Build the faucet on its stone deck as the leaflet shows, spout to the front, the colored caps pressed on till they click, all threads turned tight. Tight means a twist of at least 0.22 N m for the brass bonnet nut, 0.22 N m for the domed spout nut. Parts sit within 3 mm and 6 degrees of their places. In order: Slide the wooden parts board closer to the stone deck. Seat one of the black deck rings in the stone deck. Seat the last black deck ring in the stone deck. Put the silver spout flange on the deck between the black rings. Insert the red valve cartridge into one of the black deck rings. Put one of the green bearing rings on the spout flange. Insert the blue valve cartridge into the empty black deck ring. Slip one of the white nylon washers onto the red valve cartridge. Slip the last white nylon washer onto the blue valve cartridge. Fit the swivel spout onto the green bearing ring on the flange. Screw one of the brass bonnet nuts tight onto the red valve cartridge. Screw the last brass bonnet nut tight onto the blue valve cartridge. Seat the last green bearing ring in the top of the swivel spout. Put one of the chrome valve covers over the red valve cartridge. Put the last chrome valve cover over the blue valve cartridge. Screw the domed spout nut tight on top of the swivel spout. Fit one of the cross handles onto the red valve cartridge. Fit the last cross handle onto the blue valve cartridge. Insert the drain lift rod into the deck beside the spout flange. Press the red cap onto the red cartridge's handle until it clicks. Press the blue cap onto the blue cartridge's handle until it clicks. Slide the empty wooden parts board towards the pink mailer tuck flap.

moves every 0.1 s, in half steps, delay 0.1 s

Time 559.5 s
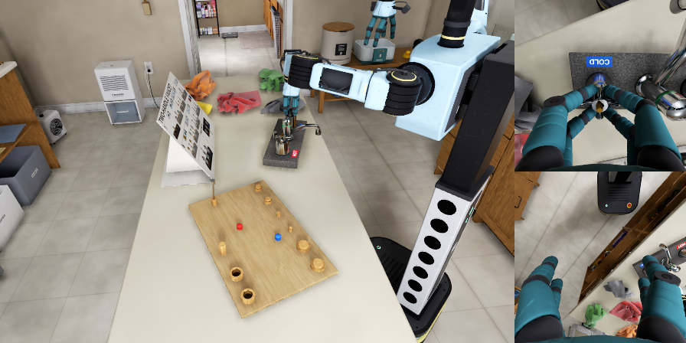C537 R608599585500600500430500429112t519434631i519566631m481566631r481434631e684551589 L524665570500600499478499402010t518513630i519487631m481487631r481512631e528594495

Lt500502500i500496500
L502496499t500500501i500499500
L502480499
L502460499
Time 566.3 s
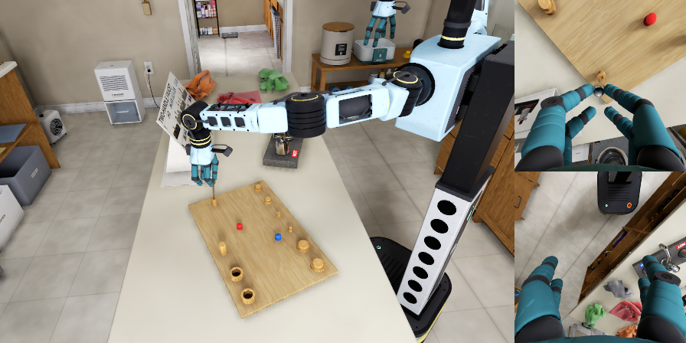C537 R608599584500600500430500429112t519434631i519566631m481566631r481434631e684551589 L450663457500600500480500402012t518512632i519484632m481487631r481514631e521595430

L503500500m500505500r500495500
Lm500505500r500495500
Lm500505500r500495500
Lm500502500r500497500
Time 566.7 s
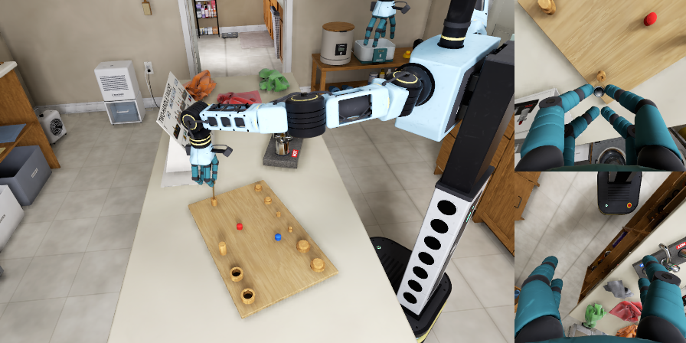C537 R608599584500600500430500429112t519434631i519566631m481566631r481434631e684551589 L450663457500600500480500402014t518514631i519483631m481492631r481508631e521595430

Lt500497499i500505499m500504498r500496498
Lt500493497i500510496m500509495r500492495
L503496500t500491497i500513495m500512494r500489494
L503484500t500492497
L503470500r500489495
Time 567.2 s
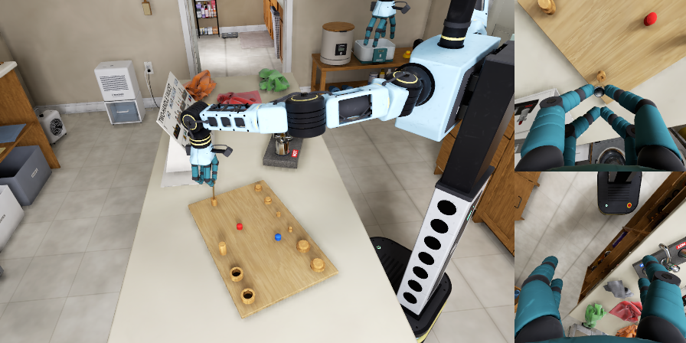C537 R608599584500600500430500429112t519434631i519566631m481566631r481434631e684551589 L450663457500600500480500402011t518512630i519485630m481494630r481506630e521595430

L504456499
L506450500
L508440506
L513434518
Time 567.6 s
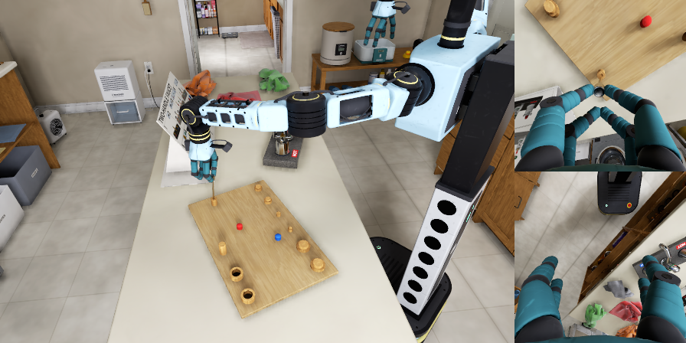C537 R608599584500600500430500429112t519434631i519566631m481566631r481434631e684551589 L450658457500600500480500402011t518512630i519485630m481495630r481506630e522594429

L527438548
L543446579
L557458606500502500500e498480510
L568464621
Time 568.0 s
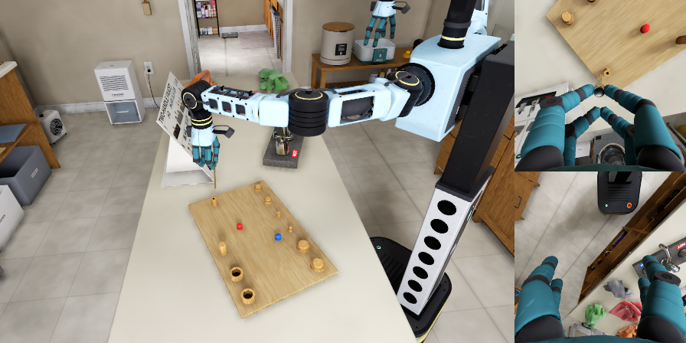C537 R608599584500600500430500429112t519434631i519566631m481566631r481434631e684551589 L452650461500600500480500402011t518512630i519485630m481495630r481506630e522592428

L572468630
L575470633
L573472634
L573472634
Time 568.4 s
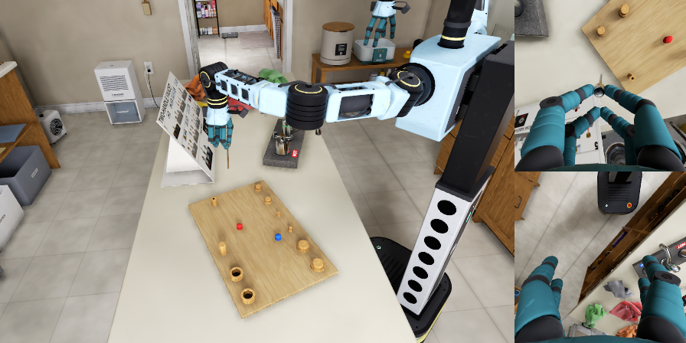C537 R608599584500600500430500429112t519434631i519566631m481566631r481434631e684551589 L463643482499600500480499402011t518512630i519485630m481495630r481506630e521589431

L573472634502502499500e484476565
L573472634e485474575
L573472634e487474584
L573472634e491476589
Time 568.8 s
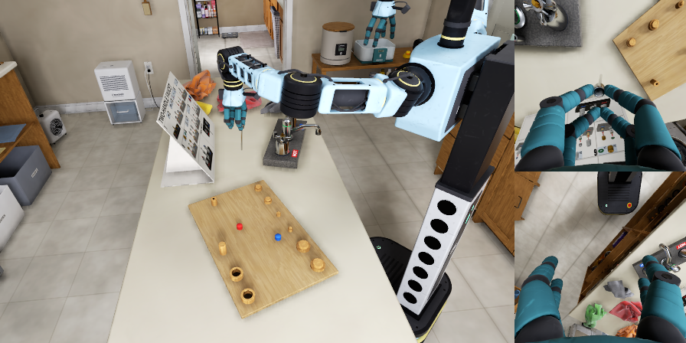C537 R608599584500600500430500429112t519434631i519566631m481566631r481434631e684551589 L474639503499600500479500402011t518512630i519485630m481495630r481506630e519586441

L573472634e494478599
L572472633502502499500e501478601
L574472631
L572474630
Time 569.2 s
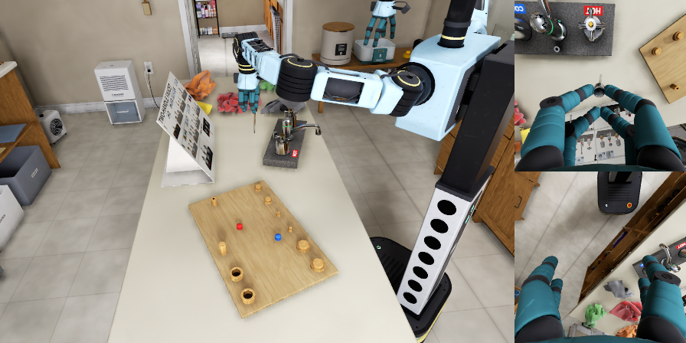C537 R608599584500600500430500429112t519434631i519566631m481566631r481434631e684551589 L484636522500600500479499402011t518512630i519485630m481495630r481506630e517582455

L566482619
L559494605
L542516572
L526532543
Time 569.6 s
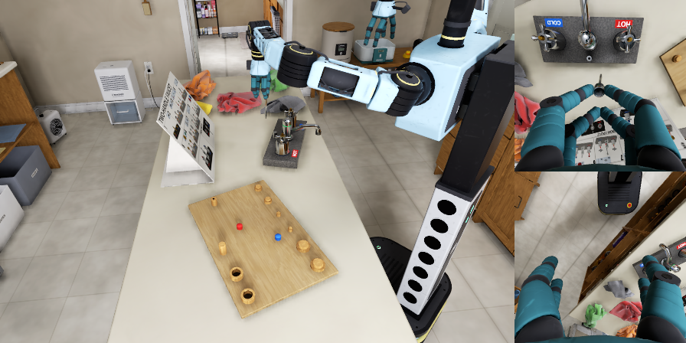C537 R608599584500600500430500429112t519434631i519566631m481566631r481434631e684551589 L494632542500600499478499402011t518512630i519485630m481495630r481506630e520580472

L513532518e504508520
hold
L503508500
hold
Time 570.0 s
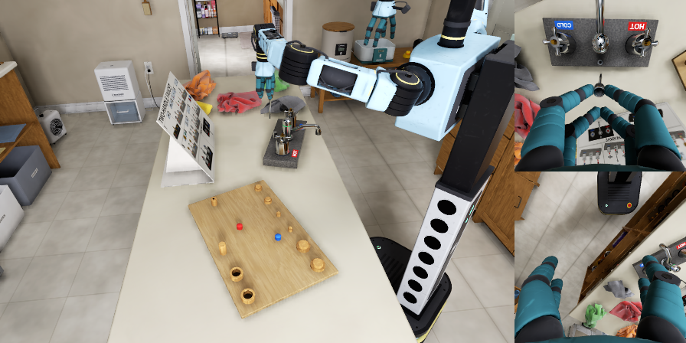C537 R608599584500600500430500429112t519434631i519566631m481566631r481434631e684551589 L498637550500600500478500402011t518512630i519485630m481495630r481506630e521582476

hold
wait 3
L499500496
hold
hold
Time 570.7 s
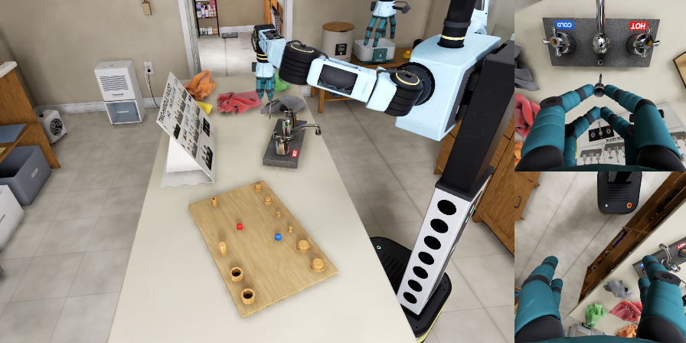C537 R608599584500600500430500429112t519434631i519566631m481566631r481434631e684551589 L498637550500600500478500402011t518512630i519485630m481495630r481506630e521582476

hold
hold
L506512495502500499500
L512526493502500496500
L519546492504500492500
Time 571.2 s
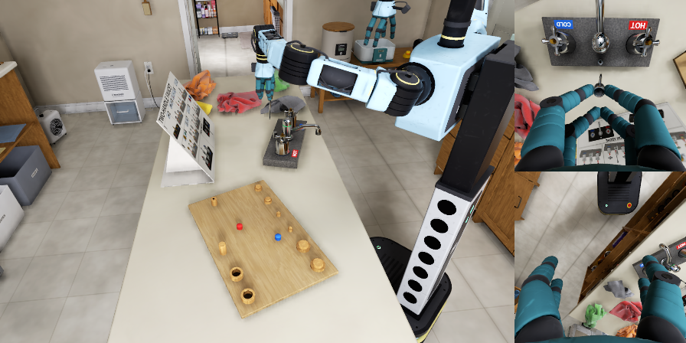C537 R608599584500600500430500429112t519434631i519566631m481566631r481434631e684551589 L498637550500600500478500402011t518512630i519485630m481495630r481506630e520582476

L522556489504500489500
L519554492
L515544493503500495500
L509528495
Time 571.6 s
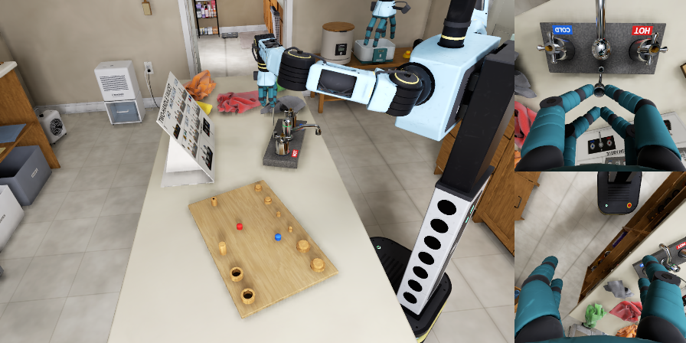C537 R608599584500600500430500429112t519434631i519566631m481566631r481434631e684551589 L501645549505600502478503402011t518512630i519485630m481495630r481506630e519586474

L505516496
hold
L502502499
hold
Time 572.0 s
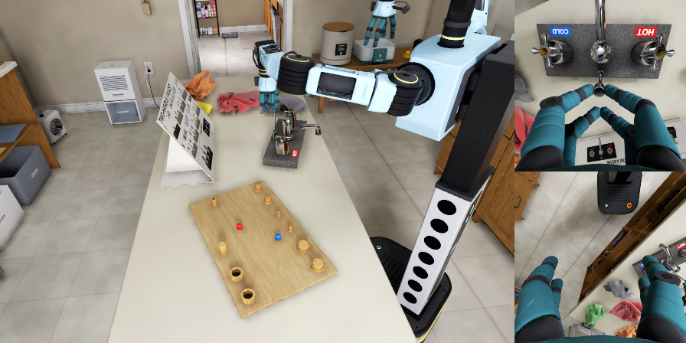C537 R608599584500600500430500429112t519434631i519566631m481566631r481434631e684551589 L502649549506600503478504402011t518512630i519485630m481495630r481506630e518588473

L502500499
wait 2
L502504499497500500500
L503512500
L503518500
